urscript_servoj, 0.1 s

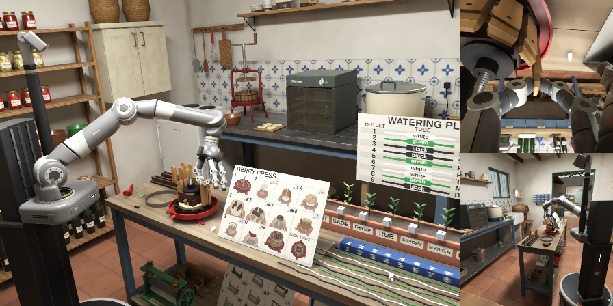R joints -47 55 -35 60 -27 110 10, 623 244 168, -17 -42 -89, 90 -44 3, 1, tips 0 -13 175, 30 95 176, 0 11 177, -30 101 174. Torso joints 718. Base. Camera 1148 -1281 799, -24 92 -30, 97 23 -8
servoj([-0.8249, 0.9644, -0.6051, 1.0386, -0.4679, 1.9188, 0.1817])
rq_move(253)
set_thumb([0.000, -0.013, 0.175])
set_index([0.030, 0.095, 0.176])
set_middle([0.000, 0.011, 0.177])
set_ring([-0.030, 0.101, 0.174])
set_torso([0.718])
set_base([0.000, 0.000, 0.0000])

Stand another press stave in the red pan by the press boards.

servoj([-0.8291, 0.9702, -0.5998, 1.0561, -0.4494, 1.8811, 0.2013])
rq_move(255)
set_thumb([0.000, 0.009, 0.162])
set_index([0.030, 0.096, 0.176])
set_middle([0.000, -0.025, 0.155])
set_base([0.000, 0.000, -0.0001])
